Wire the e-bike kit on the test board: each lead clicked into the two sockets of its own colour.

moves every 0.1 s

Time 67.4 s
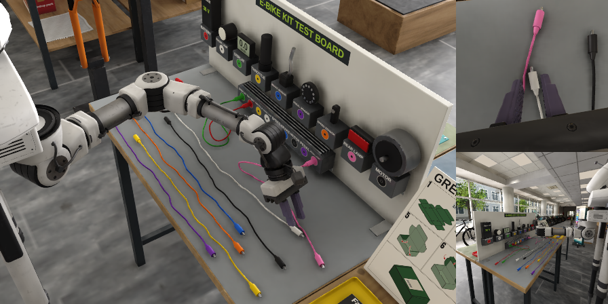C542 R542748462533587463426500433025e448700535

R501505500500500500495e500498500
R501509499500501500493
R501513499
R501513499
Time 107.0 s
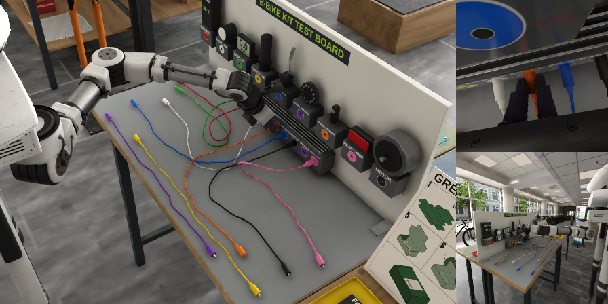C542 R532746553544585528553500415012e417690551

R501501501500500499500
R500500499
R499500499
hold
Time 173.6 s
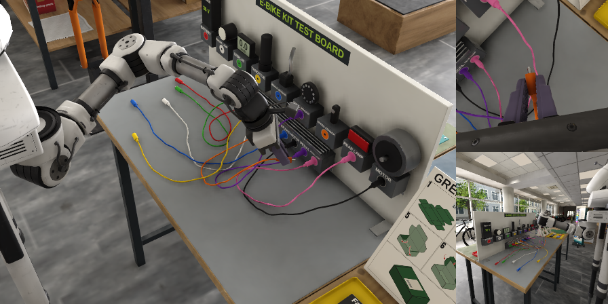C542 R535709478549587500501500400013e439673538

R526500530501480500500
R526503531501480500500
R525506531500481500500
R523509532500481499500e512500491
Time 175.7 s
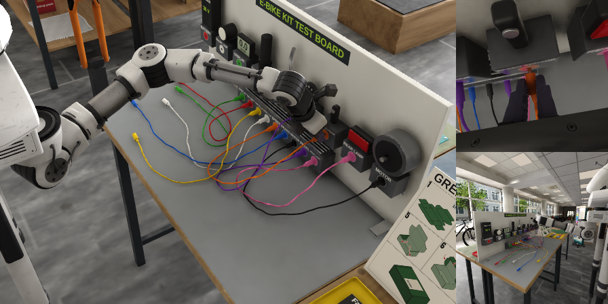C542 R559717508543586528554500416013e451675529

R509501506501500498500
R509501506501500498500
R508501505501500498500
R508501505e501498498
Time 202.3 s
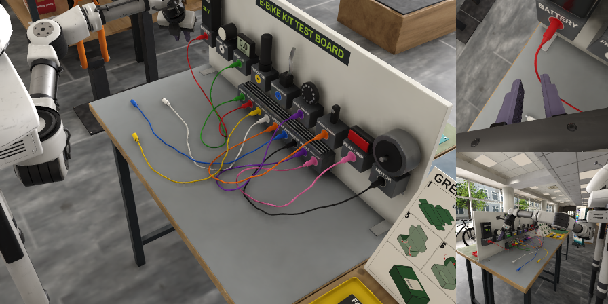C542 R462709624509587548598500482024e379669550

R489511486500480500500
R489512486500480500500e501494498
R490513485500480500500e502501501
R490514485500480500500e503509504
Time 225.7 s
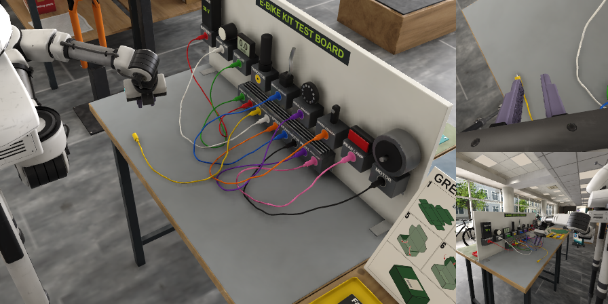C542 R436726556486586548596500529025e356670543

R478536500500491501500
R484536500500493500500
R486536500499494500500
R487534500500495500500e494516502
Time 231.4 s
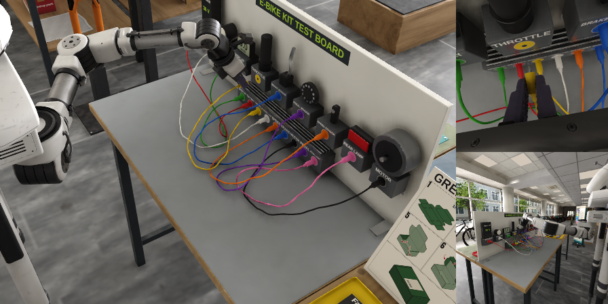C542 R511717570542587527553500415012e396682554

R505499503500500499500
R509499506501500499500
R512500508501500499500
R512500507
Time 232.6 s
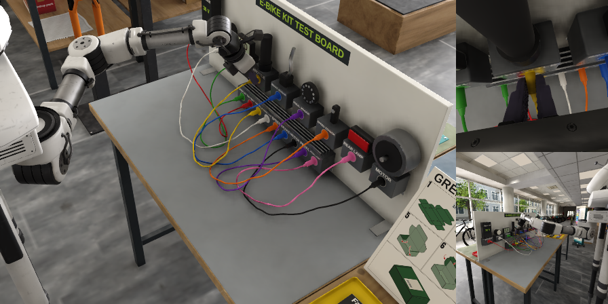C542 R519717575544585528553500415012e404683553

hold
R504500503501500498500
R502500501501500499500
R500500500500500500500
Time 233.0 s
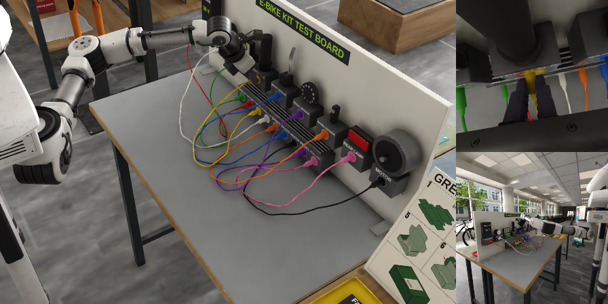C542 R519717575544585528553500415012e404683553

R498500499
hold
hold
R498500499500500501513
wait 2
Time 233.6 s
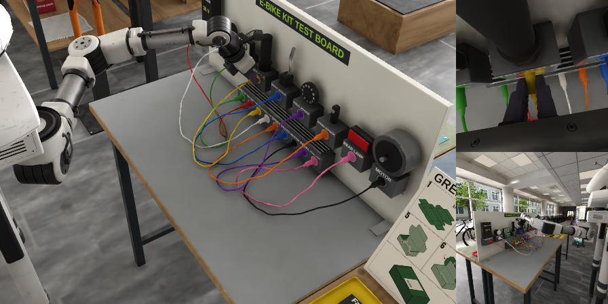C542 R519717575544585528553500415012e403683553

hold
hold
hold
R500499500
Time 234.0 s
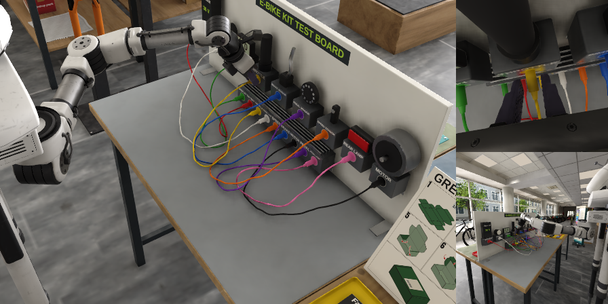C542 R518717575544586528553500415025e403683553

R498495498
R494489496500500500507
R487480491
R481472487499500500523e482483498
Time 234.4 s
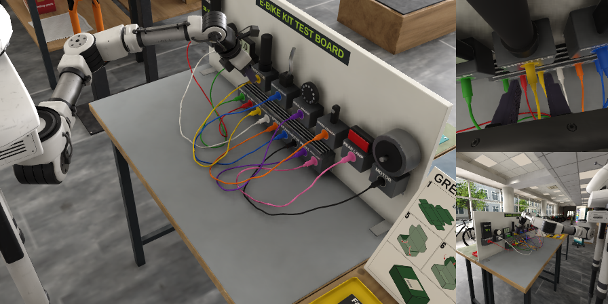C542 R515711573544586528553500415039e401681553

R474467480
R470467475500500500535
R467469472
R466470472500500500534e470484495
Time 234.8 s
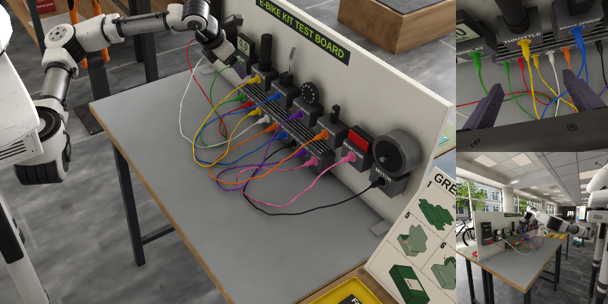C542 R502699563544585528553500415088e391674552

R467472473e472484494
R471476476500500500515e476485493
R479483483
R487489489
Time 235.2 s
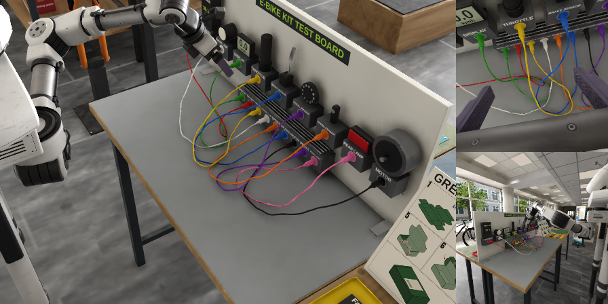C542 R492690554544585528553500415110e381668550

R494495495
hold
hold
hold
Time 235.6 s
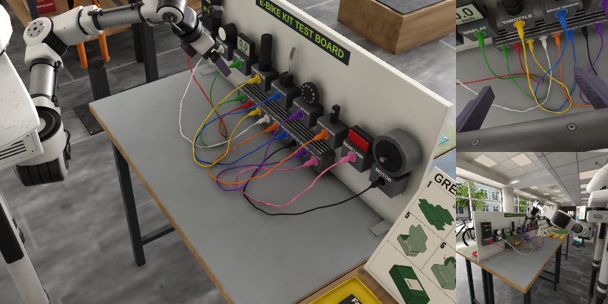C542 R491689553544585528553500415110e380668549

hold
hold
hold
hold
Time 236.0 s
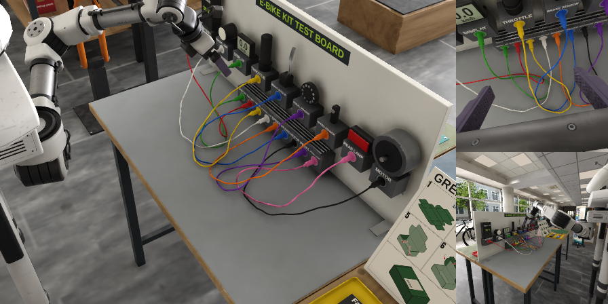C542 R491689554544585528553500415110e380668549

done
